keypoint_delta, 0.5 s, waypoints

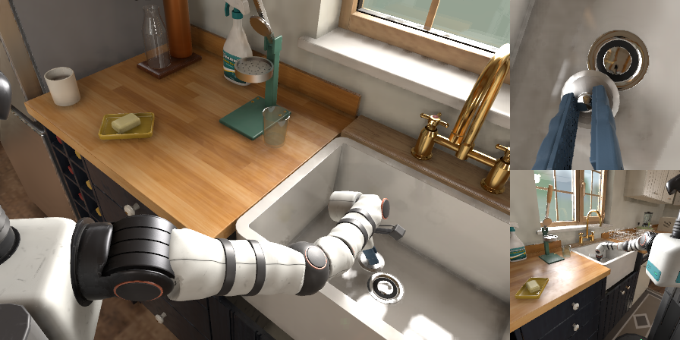R 312 842 603, 47 88 -2, -6 1 -100, 19. Camera 1618, 1 67 74, 100 -2 0

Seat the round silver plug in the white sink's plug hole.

R541519448495502493502501531
